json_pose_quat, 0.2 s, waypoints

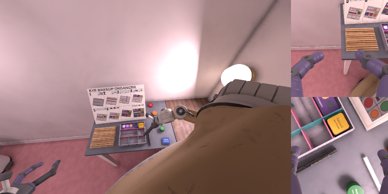R 297 -288 83, 42 14 -90, 41 -91 5, 126, tips 0 -74 146, 0 74 146. L 390 215 260, 62 -44 -64, -58 -81 0, 52, tips 0 34 146, 0 -34 146. Base. Head -41 48. Camera 72 -52 754, 50 -44 -74, -66 -75 0
{"right": {"position": [0.297, -0.288, 0.083], "rotation": [0.023, -0.951, -0.210, -0.224], "gripper": 0.126, "thumb": [0.000, -0.074, 0.146], "index": [0.000, 0.074, 0.146]}, "left": {"position": [0.390, 0.215, 0.260], "rotation": [0.128, 0.864, -0.276, 0.402], "gripper": 0.052, "thumb": [0.000, 0.034, 0.146], "index": [0.000, -0.034, 0.146]}, "base": [0.000, 0.000, 0.000], "head": [-0.723, 0.838]}

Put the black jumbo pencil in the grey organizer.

{"right": {"position": [0.295, -0.285, 0.083], "rotation": [0.031, -0.945, -0.227, -0.234]}, "left": {"thumb": [0.000, 0.035, 0.146]}}
